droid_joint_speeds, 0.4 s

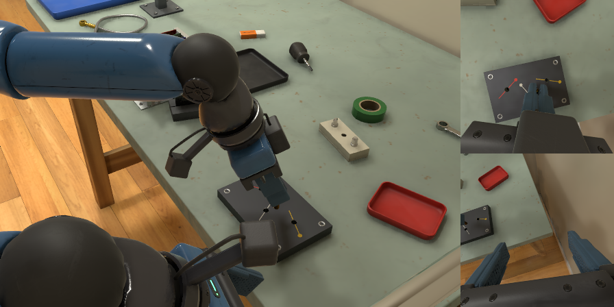R joints 10 -35 125 7 -47 170, 367 -246 114, 68 -3 -73, -5 -100 -1, 94. L joints -37 8 87 -9 -71 21, 493 -50 61, 40 -11 -91, -28 -96 0, 5. Torso joints 788. Camera 232 -434 517, 34 69 -64, 90 -44 0

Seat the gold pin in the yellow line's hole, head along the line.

[-0.01, -0.01, 0.00, -0.01, 0.00, 0.01, 0.00, -0.05, 0.17, -0.26, -0.03, 0.09, 0.07, 0.95, 0.000]
